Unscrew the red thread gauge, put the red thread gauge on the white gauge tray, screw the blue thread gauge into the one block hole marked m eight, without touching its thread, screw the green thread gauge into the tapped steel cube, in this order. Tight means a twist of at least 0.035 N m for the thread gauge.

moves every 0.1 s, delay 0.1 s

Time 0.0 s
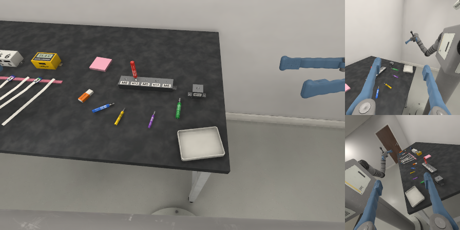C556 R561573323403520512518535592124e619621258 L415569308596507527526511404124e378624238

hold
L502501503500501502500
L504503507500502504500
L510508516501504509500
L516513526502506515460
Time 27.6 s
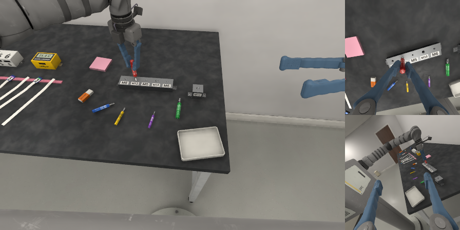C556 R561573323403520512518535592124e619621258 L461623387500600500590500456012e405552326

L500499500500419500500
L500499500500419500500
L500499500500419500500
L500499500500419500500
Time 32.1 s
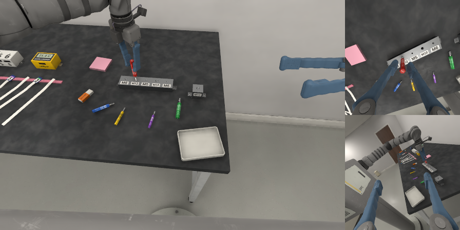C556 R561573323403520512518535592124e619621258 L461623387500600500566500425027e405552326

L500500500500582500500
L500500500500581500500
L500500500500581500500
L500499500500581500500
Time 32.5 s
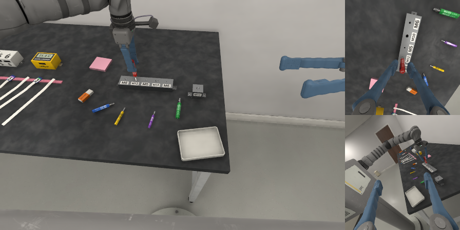C556 R561573323403520512518535592124e619621258 L461623387500600501482501402027e405548325

L500500500499581500500
L500499500499581500500
L500500500500581500500
L500500500500576500473
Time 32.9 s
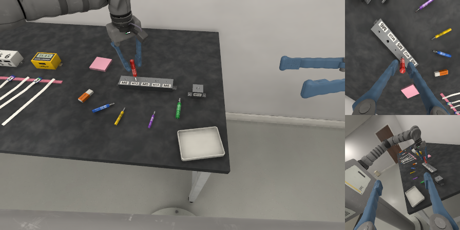C556 R561573323403520512518535592124e619621258 L461623387500600500412500452027e406545325

L500500500500554500500
L500500500500530500500
L500500500500512500500
hold
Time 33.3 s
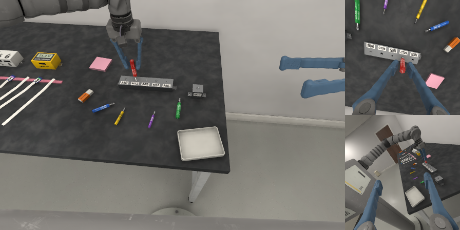C556 R561573323403520512518535592124e619621258 L461623387500600500400500507016e407543325

hold
L500500500500495500500
L500500500500473500500
L500500500500449500500
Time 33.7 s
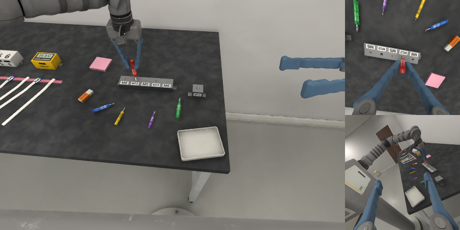C556 R561573323403520512518535592124e619621258 L461623387500600500400500506012e407543325

L500500500500431500500
L500500500500423500500e497510500
L500500500500420500500e497511500
L500500500500419500500e497511500
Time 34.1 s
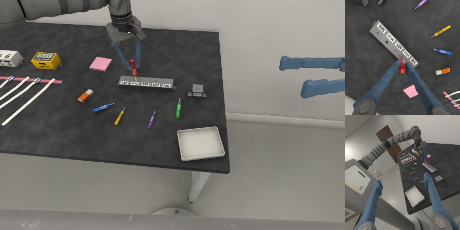C556 R561573323403520512518535592124e619621258 L461623387500600500421500438012e406544325

L500500500500419500500e498511500
L500500500500419500500
L500500500500419500500
L500500500500418500500
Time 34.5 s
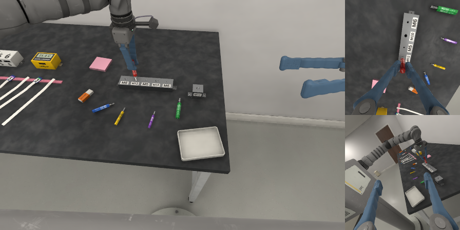C556 R561573323403520512518535592124e619621258 L461623387500600500499500400012e406548326

L500500500500418500500
L500500500500419500500
L500500500501419500500
L500500500501419500500
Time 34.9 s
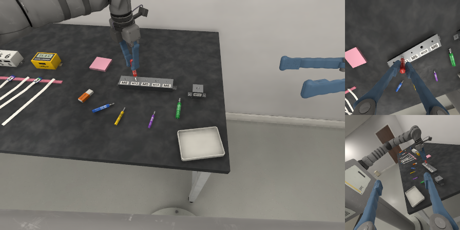C556 R561573323403520512518535592124e619621258 L461623387500600500578500437012e405551326

L500500500500419500500
L500500500500419500500
L500500500500419500500e500516500
L500500500500418500500e500517499
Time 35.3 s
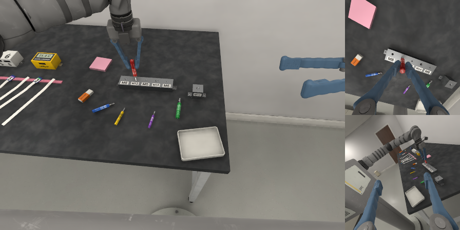C556 R561573323403520512518535592124e619621258 L461623387500600500598500521012e405554326

L500500500500418500500e500518499
L500500500500418500500
L500500500500419500500
L500500500500419500500
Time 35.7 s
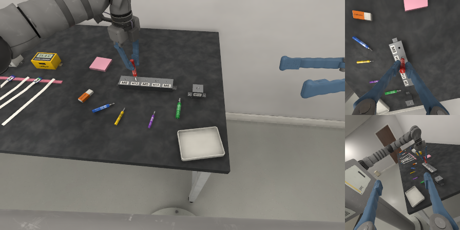C556 R561573323403520512518535592124e619621258 L461623387500600500544500590012e405560325

L500500500500419500500
L500500500500419500500
L500500500500419500500
L500500500501421500500
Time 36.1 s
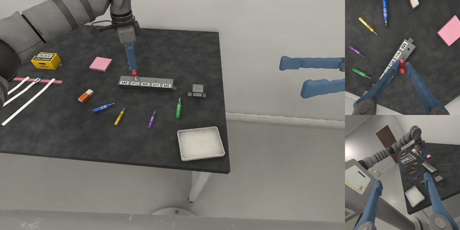C556 R561573323403520512518535592124e619621258 L461623387500600500457500590012e406565325

L500500500501428500500
L500500500501436499500
L500500500500445499500e507523498
L500500500500462499500e507521498
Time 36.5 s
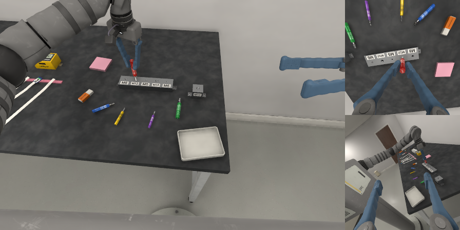C556 R561573323403520512518535592124e619621258 L461623387500600500406500534012e407569325

Le506515499
hold
hold
hold
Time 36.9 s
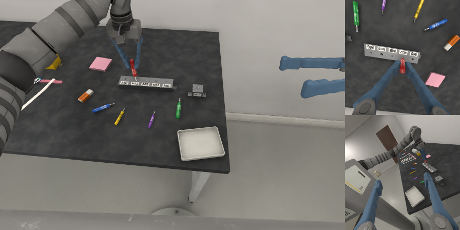C556 R561573323403520512518535592124e619621258 L461623387500600500400500509012e408575325

hold
L500500500500500500515
hold
hold
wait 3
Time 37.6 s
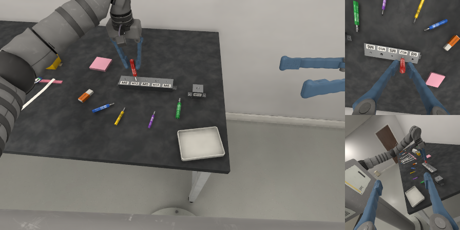C556 R561573323403520512518535592124e619621258 L461623387500600500400500509027e409575325

L500500500500506500500
L500500500500527500500
L500500500500551500500
L500500500500569500500e492477502
